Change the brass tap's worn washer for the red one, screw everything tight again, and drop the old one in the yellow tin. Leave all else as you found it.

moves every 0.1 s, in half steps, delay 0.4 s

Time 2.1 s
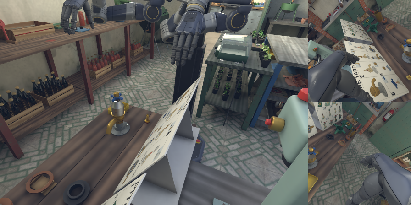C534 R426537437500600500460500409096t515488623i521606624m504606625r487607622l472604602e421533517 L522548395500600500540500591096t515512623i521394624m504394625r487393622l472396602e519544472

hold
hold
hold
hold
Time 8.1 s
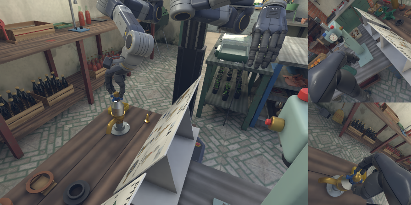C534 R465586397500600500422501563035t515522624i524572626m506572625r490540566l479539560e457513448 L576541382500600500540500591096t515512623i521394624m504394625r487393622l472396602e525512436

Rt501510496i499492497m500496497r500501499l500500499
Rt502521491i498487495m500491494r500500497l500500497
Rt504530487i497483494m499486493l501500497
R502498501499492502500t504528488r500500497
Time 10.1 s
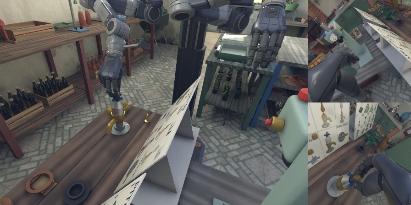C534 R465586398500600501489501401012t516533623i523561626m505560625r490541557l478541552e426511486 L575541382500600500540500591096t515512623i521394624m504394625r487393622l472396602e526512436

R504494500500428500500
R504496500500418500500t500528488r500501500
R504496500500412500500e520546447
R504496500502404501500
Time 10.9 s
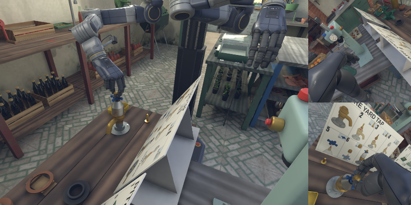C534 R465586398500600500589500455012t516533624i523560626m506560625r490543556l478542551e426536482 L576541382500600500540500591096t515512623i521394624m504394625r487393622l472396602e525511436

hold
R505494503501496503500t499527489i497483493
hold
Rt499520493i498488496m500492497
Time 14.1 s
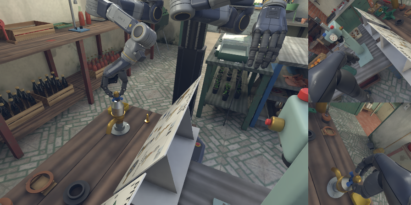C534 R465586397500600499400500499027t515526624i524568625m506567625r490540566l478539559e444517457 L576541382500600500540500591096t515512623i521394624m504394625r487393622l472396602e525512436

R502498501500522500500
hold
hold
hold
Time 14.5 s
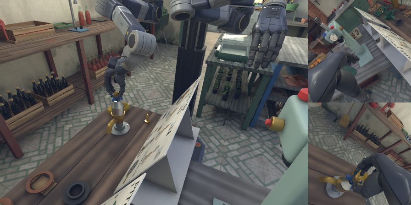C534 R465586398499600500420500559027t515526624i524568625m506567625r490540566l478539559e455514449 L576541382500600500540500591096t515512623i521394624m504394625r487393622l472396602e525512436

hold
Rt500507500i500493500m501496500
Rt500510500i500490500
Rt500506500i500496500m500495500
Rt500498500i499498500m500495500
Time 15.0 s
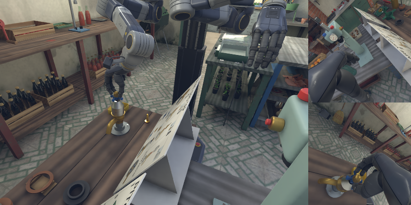C534 R465586398499600500422500562027t515526624i524568625m506567625r490540566l478539559e456515448 L576541382500600500540500591096t515512623i521394624m504394625r487393622l472396602e525512436

Ri499500500m500495500
Rt500505499i499497500m500499500
Rt501516496i499493498m499495497r500501498l501501498
Rt502521494i499491497m499493496r500500497
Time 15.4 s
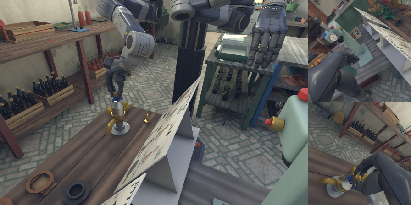C534 R465586398499600500422500562017t515530625i524562625m506563625r490540566l478539559e456515448 L576541382500600500540500591096t515512623i521394624m504394625r487393622l472396602e525512436

R501498503500480500500l501501497e498488504
R501498503500438500500i498490497m500492497r500500497
R501498503498408499500t501519494r500500497l500500498e468460533
R499498502498398499500t501520493i498489496m500491496l500500498
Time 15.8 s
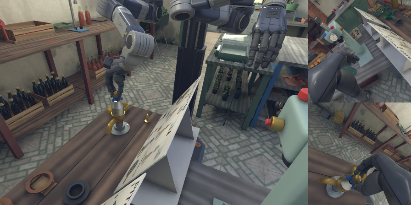C534 R465586398500600500422500562015t515532624i524561626m506561625r490540564l479540558e456515448 L576541382500600500540500591096t515512623i521394624m504394625r487393622l472396602e525512436

R499498502500396500500t501522492i498487495m500490495r500500497l500500498e456462552
R499498502500394500500t501524491i498486495m500489495l500501498
R499498502500394500500i497487495r500501497l500501498e446474571
R501498503500396500500t501525490l500501498e434502581
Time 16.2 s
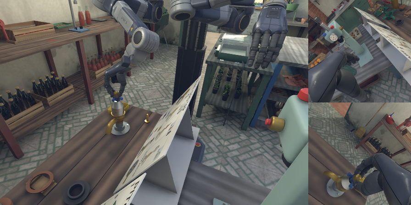C534 R465586398500600500400500506013t516533624i524561626m506561625r490540561l479540555e450507455 L576541382500600500540500591096t515512623i521394624m504394625r487393622l472396602e525511436

R502498501498400499500e424540587
R502496501499406497500i498487495r500501498l500501498e431554586
R502496501499412497500e448552577
R502496501498422499500
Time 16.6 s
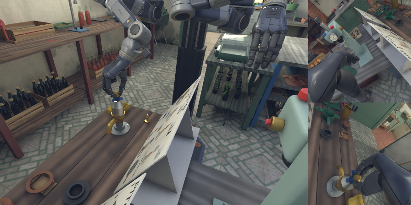C534 R465586398499600501426500432013t516533624i524560625m506560625r490541558l478541553e437502470 L576541382500600500540500591096t515512623i521394624m504394625r487393622l472396602e526512436

R502496501498430499500r499502499
R503496499498434499500
R503496499498436499500
R503496499497436501500
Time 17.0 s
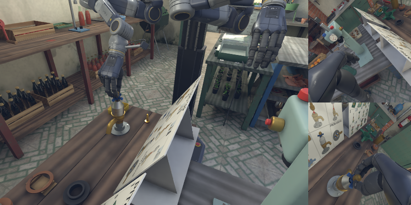C534 R465586398500600501478501403013t516533624i524560625m506561625r490542556l478542551e427511483 L575541382500600500540500591096t515512623i521394624m504394625r487393622l472396602e526512436

R504496500497436501500
R504496500500430500500
R504496500500420500500
R504496500499412502500
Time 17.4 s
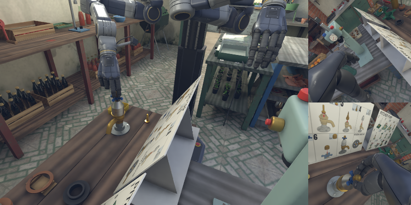C534 R465586398500600500533500406013t516533624i524560625m506560625r490543555l478542551e423521492 L576541382500600500540500591096t515512623i521394624m504394625r487393622l472396602e525512436

R504496500499402502500e530530428
R504496500500396500500t500524490m500490496
R504496500502394501500e555494396
R505494503502402501500
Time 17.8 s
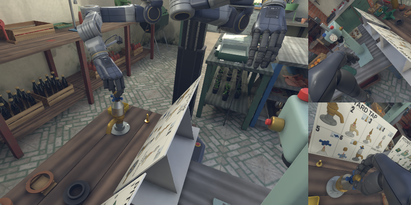C534 R464586398500600500579500439013t516533624i524560625m506560625r490543555l478542551e424535486 L575541382500600500540500591096t515512623i521394624m504394625r487393622l472396602e525512436

R505494503502442501500
R505494503502480501500
hold
hold
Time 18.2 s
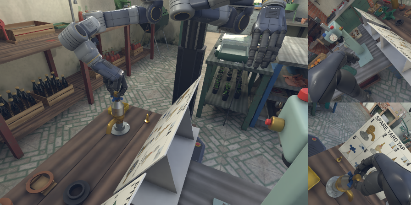C534 R465586398501600499599499511013t516533624i525561625m507561625r490543555l478542551e434535467 L576541382500600500540500591096t515512623i521394624m504394625r487393622l472396602e525512436

R505496503501496503500t500517494i498490497m499493497
Rt500505499i499497499m500498499
R505496503502502501500t500499500i500501500m500501500
R504496502502516501500t500498500i500502500m501502500
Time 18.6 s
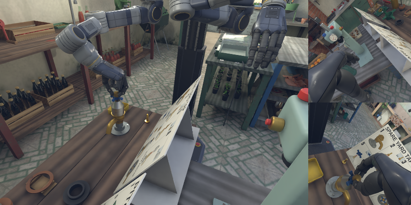C534 R465586398501600499598499519013t516533624i524560625m507560625r490543555l478542551e436535465 L575541382500600500540500591096t515512623i521394624m504394625r487393622l472396602e525512436

R503496504499552502500t500498500i500504500m500504500e467502544
R501498503499588502500t500497499i500505500m500505500
R500500504500602500500t500496499i500505500m500505500r500499502l500499501e450502589
R502498505501604498500t499497500i499503500r500498506l501498505
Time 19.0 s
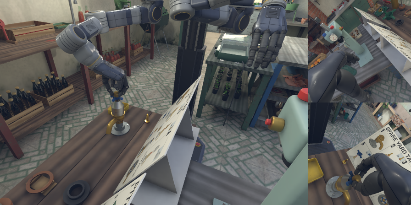C534 R465586397500600500598499518016t516530625i525562625m507561625r490543555l478542551e437535464 L576541382500600500540500591096t515512623i521394624m504394625r487393622l472396602e526512436

R503498504500598500500t499499500m500502500r500498505l500498504e469472574
R502500501498588499500r500498507l501498506e478444552
R502500501498580499500
R504500502500570500500r500500504l501499504e501424512
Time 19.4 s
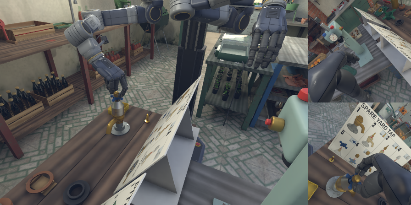C534 R465586398499600500590501456026t516526624i525567625m507567625r490542557l478542551e427535479 L576541382500600500540500591096t515512623i521394624m504394625r487393622l472396602e526512436

R504498502500564500500r500500502
R504498502500564500500e512450486
R504500502500566500500
R502500501500568500500
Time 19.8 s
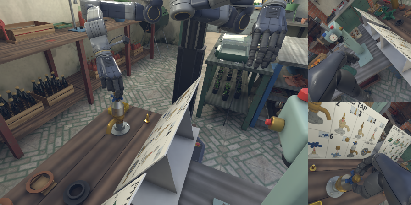C534 R465586398500600500545500411027t515526624i524568625m507568625r490540564l478539558e423524491 L576541382500600500540500591096t515512623i521394624m504394625r487393622l472396602e525511436

R502498501500572500500
R502498501500582500500
R502500501500592500500e532502429
R502500501500598500500
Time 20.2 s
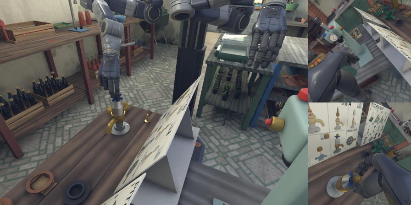C534 R465586398500600500497500400027t515526624i524568625m507568625r490540566l479539559e425512489 L576541382500600500540500591096t515512623i521394624m504394625r487393622l472396602e525512436

R502498501502602501500e554508411
R504500502502606501500
R504500502502606501500e561524419
R503500504503606499500
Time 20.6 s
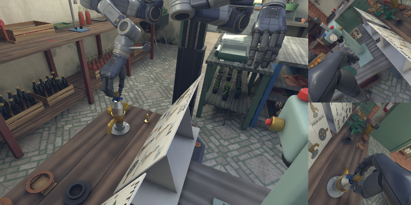C534 R465586398500600499438500421027t515526624i524568625m507568625r490540566l479539559e430510478 L576541382500600500540500591096t515512623i521394624m504394625r487393622l472396602e525512436

R503500504503606499500e560522439
R502502505504604500500e567494447
R503500504502600501500e565486457
R504496502500564500500e542490474
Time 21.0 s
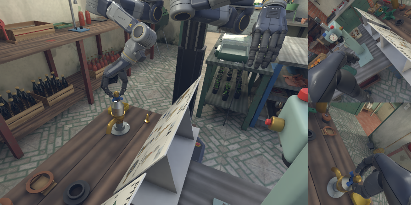C534 R465586397500600499401500488027t515526624i524568625m507568625r490540566l479539559e441514460 L576541382500600500540500591096t515512623i521394624m504394625r487393622l472396602e525512436

R502498501500522500500
hold
hold
hold
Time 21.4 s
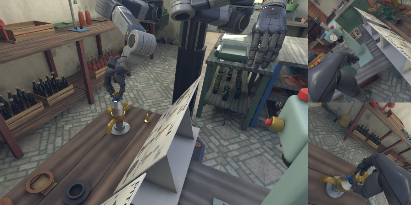C534 R465586398500600500421500561027t515526624i524568625m507568625r490540566l479539559e456514448 L576541382500600500540500591096t515512623i521394624m504394625r487393622l472396602e525512436

hold
Rt500506500i500495500m499495500 L502500501
Rt500510500
Ri500495500m500495500
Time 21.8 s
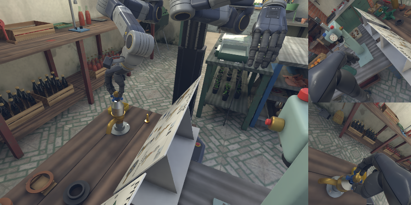C534 R465586398500600500422500562027t515526624i524568625m507568625r490540566l479539559e457514448 L576541382500600500540500591096t515512623i521394624m504394625r487393622l472396602e526512436

Rt500498500i500494500m500495500
R500498504t500500499i500499500m500499500
Rt501510497i499495498m500496498r500500499l500501499
Rt502521493i498493497m500493496r500500497l501501498
Rt503527490i498489496m499490495l501500497
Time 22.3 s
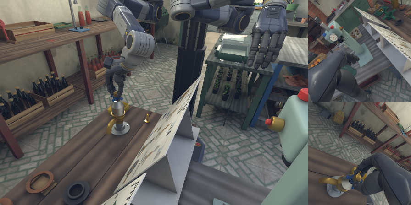C534 R465586397500600500422500562017t515532625i524563626m506563626r490540566l479539559e457514448 L576541382500600500540500591096t515512623i521394624m504394625r487393622l472396602e526512436

R501498503500480500500r500500497l501500497
R501498503500440500500t502524491r500500497
R498496504500408500500i498488496m500490496l500500498e467460535
R498498504500396500500r500500497l500500498
